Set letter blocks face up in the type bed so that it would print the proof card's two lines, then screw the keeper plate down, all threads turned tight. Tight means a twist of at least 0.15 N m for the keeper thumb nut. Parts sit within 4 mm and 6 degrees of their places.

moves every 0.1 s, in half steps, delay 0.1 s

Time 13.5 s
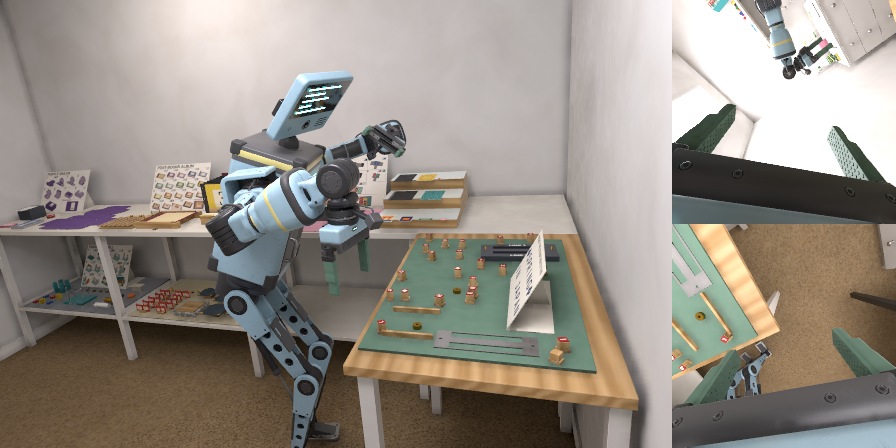C517 R497599471500600500446500416110e434573503 L526551610465501406583546470110e533562737

L460562539499542407500
L473570542500542411500
L489574546504542417500
L504574550507542422500
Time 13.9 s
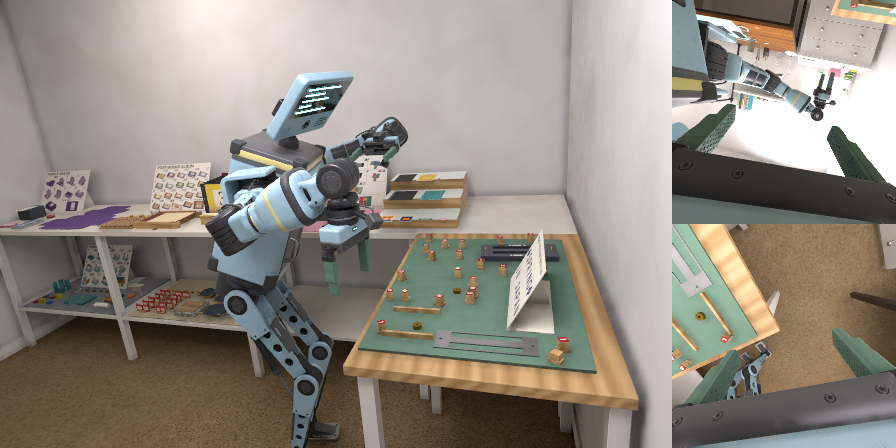C517 R497599471500600500446500416110e434573503 L518565619448532420580486442110e533562737

L516572554510542425500e500500500
L526568555513540431500e501504498
L535562557515538438500e500500500
L541556558517536444500e500500500
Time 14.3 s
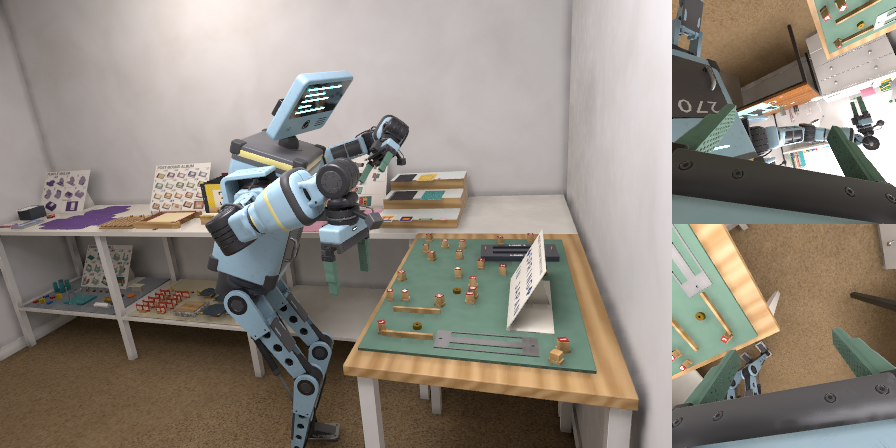C517 R497599471500600500446500416110e434573503 L522581631453565440542457420110e533562738

L546548559520536448500e501498496
L548540558521534453500e501498496
L549532556522530457500e501498496
L549526554522526464500e500500500
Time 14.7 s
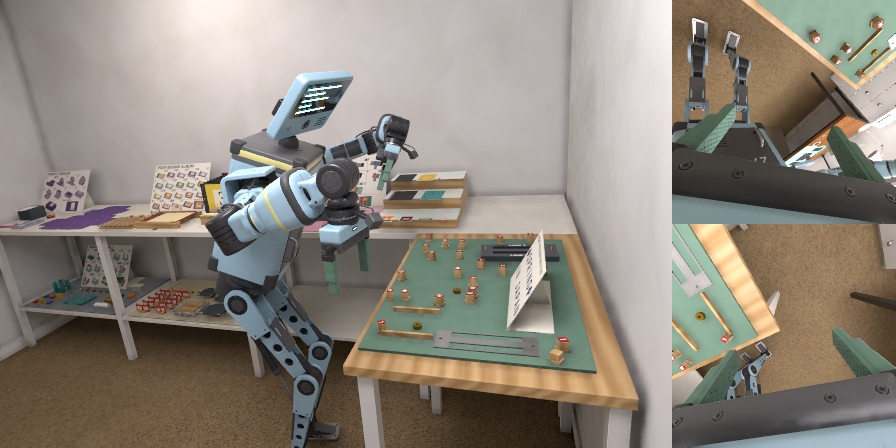C517 R497599471500600500446500416110e434573503 L533591644469587462502461408110e533563738

L544518553521524468500e500500500
L541514549522522472500e500500500
L538510546521518476500e501498496
L535504541520516481500e500500500
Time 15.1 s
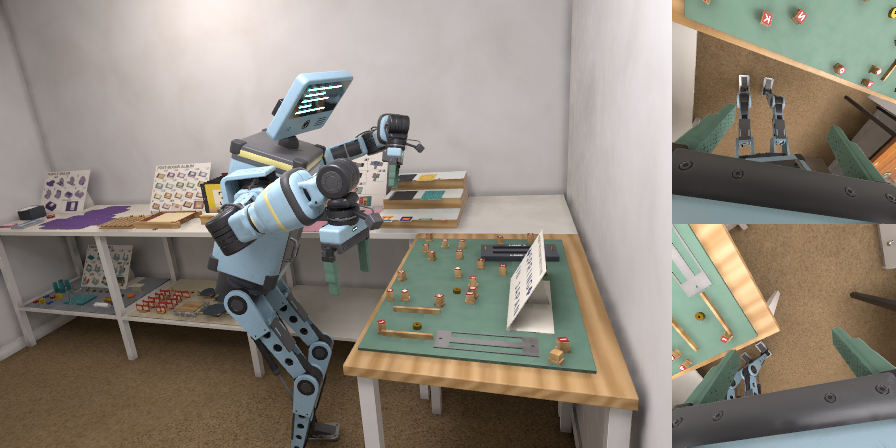C517 R497599471500600500446500416110e433573503 L543594656486597481478478405110e533563738

L530502538518514483500e500500500
L524500531515512486500e500498500
L519500526514508488500e500498500
L516498523512506491500e500500500
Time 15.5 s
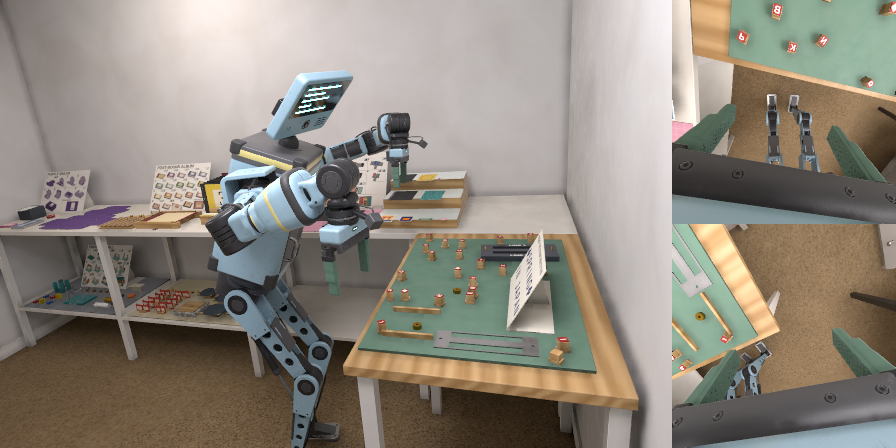C517 R497600471500600500446500416110e434573503 L549595663496600494466493406110e533563738

L512496516509506494500
L509500510
hold
hold
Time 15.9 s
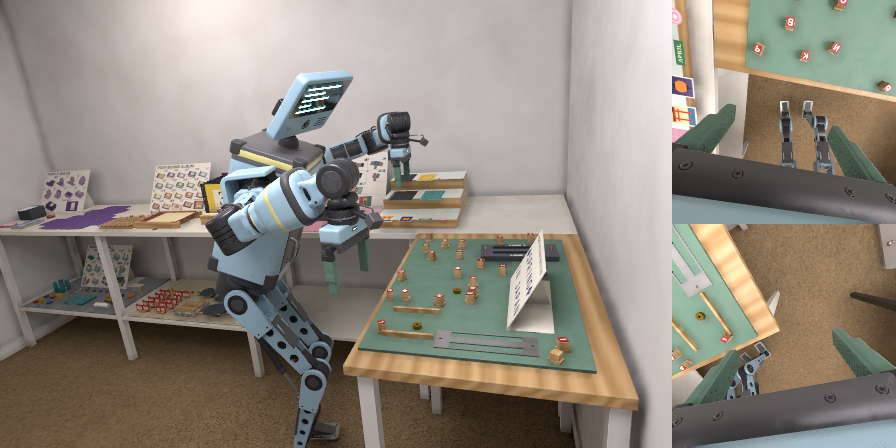C517 R497599471500600500446500416110e434573503 L551595667500600500463500407110e533562738

hold
B503499503
B512495511
B524491522
